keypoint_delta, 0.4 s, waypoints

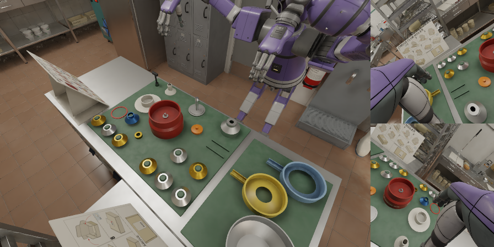R -66 350 855, 0 100 0, -63 0 -78, 96, tips 15 -12 123, 21 106 124, 4 106 125, -13 107 122. L 248 363 542, 0 100 0, 63 0 78, 96, tips 15 12 123, 21 -106 124, 4 -106 125, -13 -107 122. Base. Camera 1585, -3 77 64, 100 4 0

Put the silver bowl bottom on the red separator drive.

R499500500 L499500500501500500501500500 B542435493
